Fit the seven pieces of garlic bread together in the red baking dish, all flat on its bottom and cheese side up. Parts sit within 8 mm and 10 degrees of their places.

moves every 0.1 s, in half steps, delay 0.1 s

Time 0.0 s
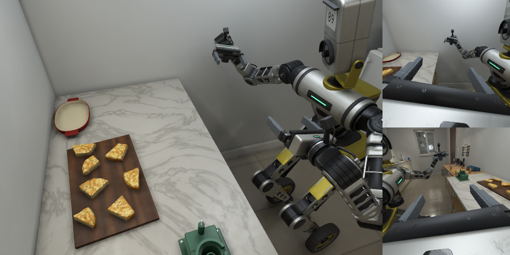C540 R541637511510507401402483489110e583687575 L563623396473507596595520526110e624673351

hold
R500496500 L500496500
R500486500e500486500 L500486500e500486500
R500470500e500470500 L500470500e500470500
R500456500e500458500 L500456500e500458500
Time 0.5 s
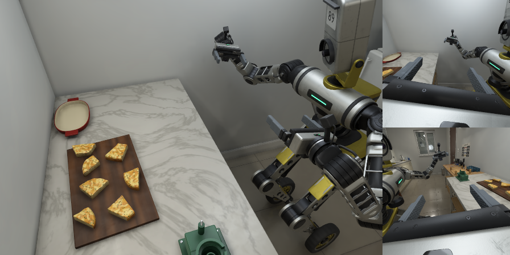C540 R541635511510507401402483489110e583686575 L563620395473507596595519526110e624672351

R500448500e496450502 L500448500e496450500
R500448500e498452502 L500450500e496452500
R500456500e500456500 L500456500e500456500
R500456500e500456500 L500456500e500456500
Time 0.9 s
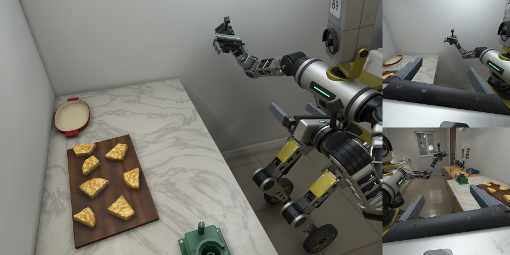C540 R541624511510507401402483489110e582676575 L563610396473507596595519525110e623662351

R500458500e500458500 L500456500e500456500
R500460500e500460500 L500458500e500460500
R500460500e500460500 L500460500e500460500
R500460500e500460500 L500460500e502460500
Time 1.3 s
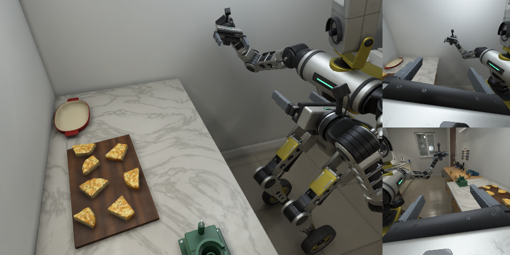C540 R541615511510507401402482489110e582667575 L563601395473507596595519526110e623653351

R500460500e500460500 L500460500e500460500
R500462500e502462500 L500462500e502462500
R500470500e504466496 L500470500e504466500
R500484500e506480497 L500484500e506480501
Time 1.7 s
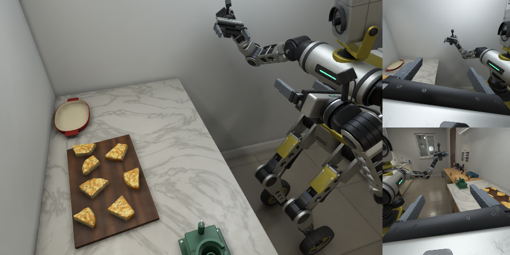C540 R541607511510507401402482489110e582658575 L563592396473507596595520526110e623645351

hold
hold
hold
hold
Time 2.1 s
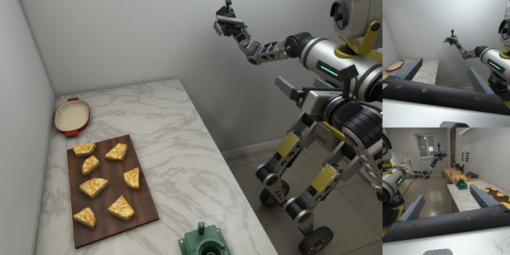C540 R541606511510507401402483489110e583656575 L563591395473507596595520526110e624642351

R502502496 L494506499498494500500
R503504490 L484512496496488498500
R506508483 L477520493493482495500
R509514477 L471524491491476493500
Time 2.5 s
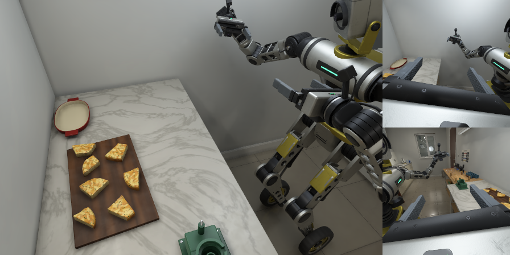C540 R541606510510507401402482489110e583656574 L561593395467509594593519531110e625642351

R512518469 L465532486491470493500
R514520463 L464534482489466493500
R515524459 L467536476489466491500
R515526457 L469534474489466489500
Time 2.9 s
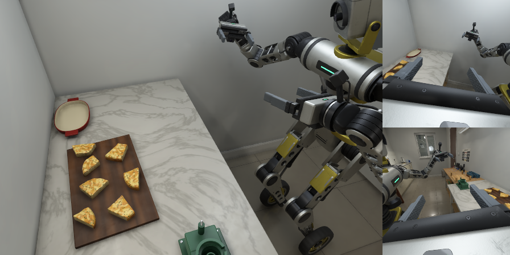C540 R544611503510507401402483488110e585659573 L553600392448518583585517549110e630643349

R518526454 L471536470491464489500
R518526454 L476536467491464489500
R518526454 L480536463491466489500
R515526455 L484534462491466487500
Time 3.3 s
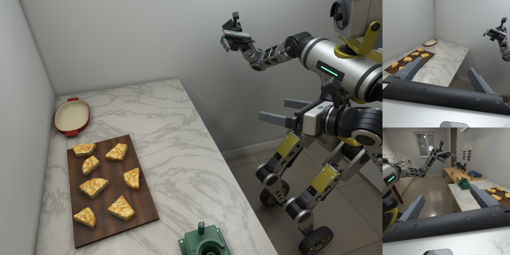C540 R548616493510507401402483488110e587663571 L548607385431529566571514569110e637642346

R515524459 L489536460494466485500
R515522461 L493536459495464487500
R512518467 L497536459495464487500
R509516473e506500503 L503534458496466485500
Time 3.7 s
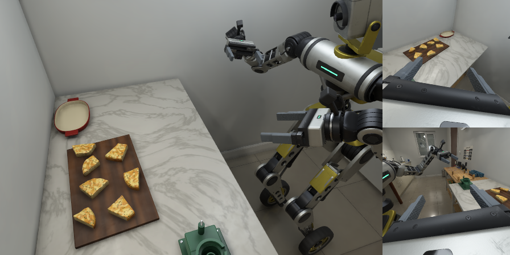C540 R551621484510507401402483488110e589666569 L545615377420538545553512584110e644639344

R506512481 L507534457496466483500
R505506489 L511534457496466483500
R503502494 L515534457498466486500
L519534458500466486500
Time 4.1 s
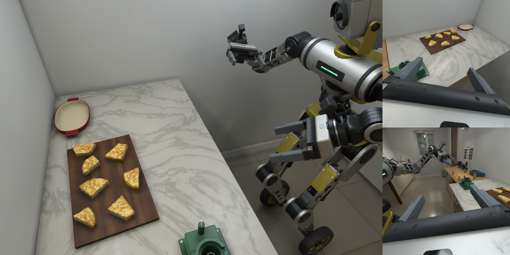C540 R552623481510507401402482488110e590666570 L547622368416549523531509594110e651636343

L525534461500466484500
L529534463502466484500
L532532464502466484500
L536532464502466484500
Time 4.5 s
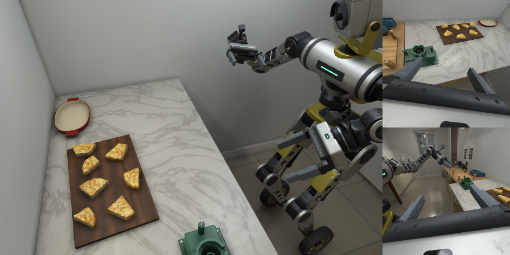C540 R552623481510507401402483488110e590666570 L553630359418558503508506600110e657634342

L538532468504466484500
L542532471506466485500
L545532473506466487500
L549532478506466487500
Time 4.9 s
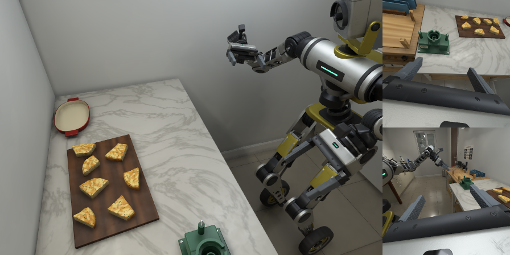C540 R552623481510507401402483489110e590666570 L561636353427567485483504598110e663631342

L550530482508466485500
L550528484508466485500
L548528488508468487500
L543524493507474491500
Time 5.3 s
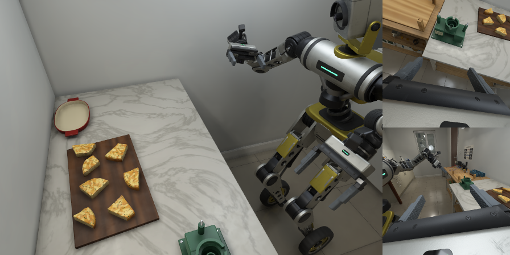C540 R552623481510507401402483489110e590666570 L572643349440575472459502591110e668628342

L535518496507480493500
L525512497505484495500
L512506499
L504502500
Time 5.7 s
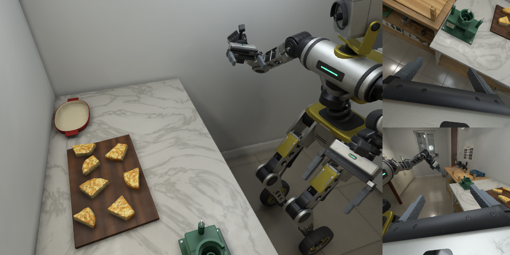C540 R552623481510507401402483489110e590666570 L578646348448578467446500584110e671626342

hold
hold
L500500500 B501500500
B510500500
B524500500
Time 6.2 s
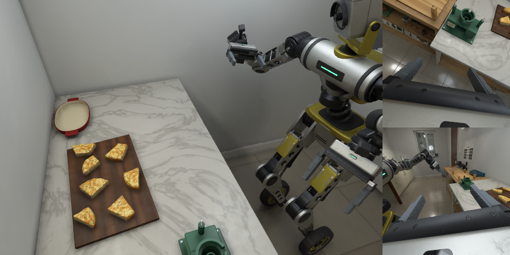C540 R552623480510507401402482489110e589666570 L578646348448578467447500585110e671626342

B537500500
B540500500
B533500500
B516500500
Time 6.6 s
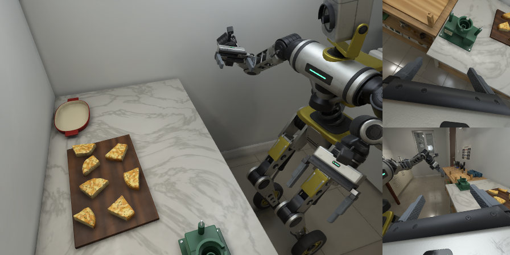C540 R538623474510507401402483489110e578666564 L565646342448579467447500585110e660626337

B504500497
B500500490
B504500481
B508500473
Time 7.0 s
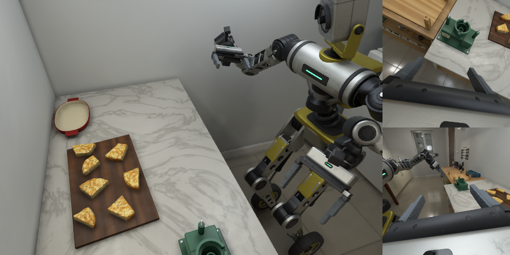C540 R536623475509507401402482490110e574666563 L560646342447578468448500586110e654626335

L498502500 B511500466
R500500502 B512499459
L498500502 B514499452
B517499445
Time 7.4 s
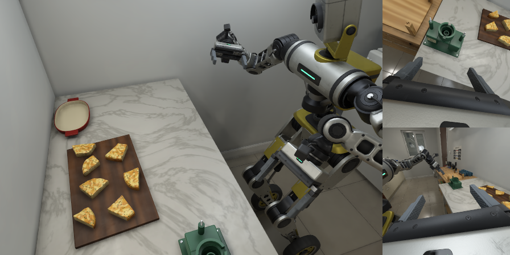C540 R534623483498507400402482501110e581666566 L543646348444579474458500591110e638626331

B519499439
B520499433
B521499429
B522499425
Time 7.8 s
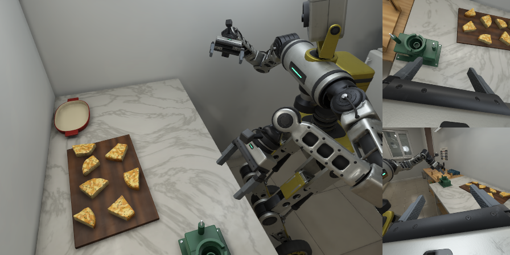C540 R531623498479507402403483519110e592666570 L515646364440579485475500597110e606626329

R500500500 L498500500 B523498421
B524498418
L500500502 B525498416
B525498416
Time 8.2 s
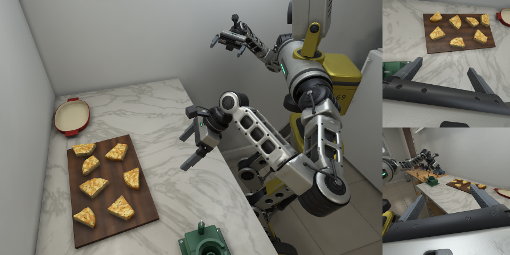C540 R533623517457507410411483541110e609666573 L485646390438579499499500600110e567627335

B525498415
B525498415
B525498416
B524498419
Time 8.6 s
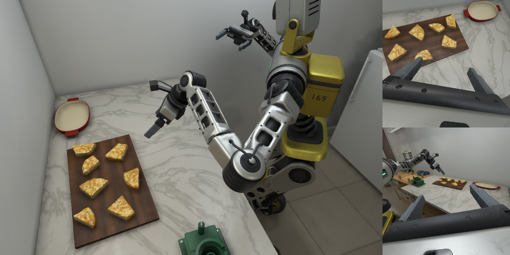C540 R539623536436507424424483562110e627666571 L461646425440579515524500597110e526627351

B523498422
B522499425
B521499429
B520499434
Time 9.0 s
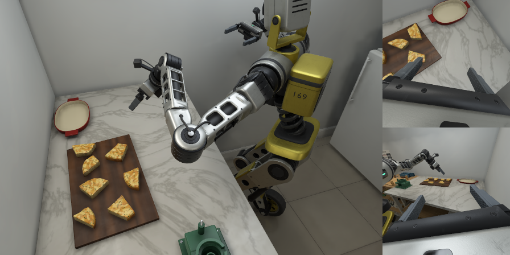C540 R548623551420507440440483578110e642666565 L447646461445579528545500589110e493627375

B518499439
B516499445
L500500498 B514499452
B512499459
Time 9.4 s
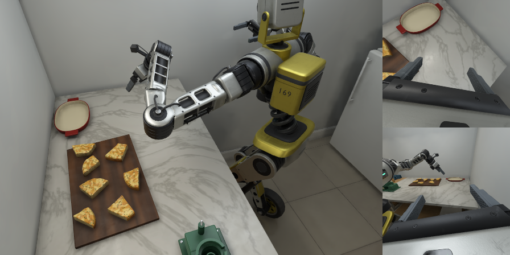C540 R558623561411507455455483587110e653666558 L443646490450579537560500580110e472627399

L500500498 B510500466
B508500474
B505500482
R498500500 B503500490
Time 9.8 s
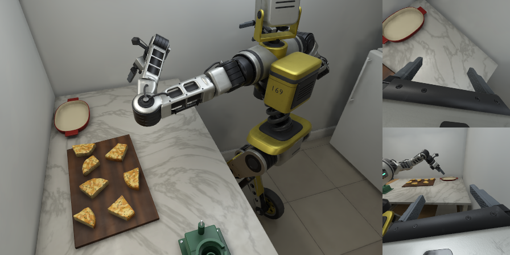C540 R563623566407507464463483591110e659666554 L442646506454579542567500574110e462626414

L500498498
hold
hold
hold
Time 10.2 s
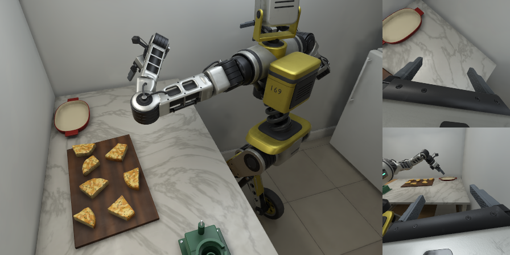C540 R564623567407507465464483592110e660666553 L442646507455578542568500573110e461626416

hold
L486506498500496500500
L468512498500488500500
L440524495500478500500
L418534492500472498500
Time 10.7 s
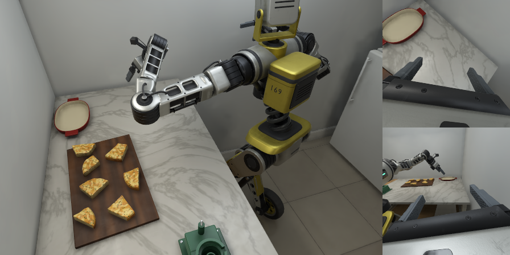C540 R564623567407507465464482592110e660666553 L439647507453578540565500576110e461627416

L404540491498466498500
L400544490498462500500
L401544488500462500500
L403544485500462500500
